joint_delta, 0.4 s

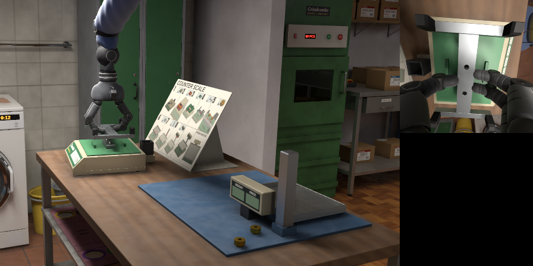R joints 91 3 -113 90 -68 1 9, 704 159 113, 0 -1 -100, -98 21 0, 26, tips 0 -26 158, 15 22 160, -15 22 160. Torso joints 897. Base. Camera 44 -1461 493, 53 82 -21, 85 -53 3

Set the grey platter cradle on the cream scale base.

R497507501502508502490485t500513494i500488494m500488494 B500500500
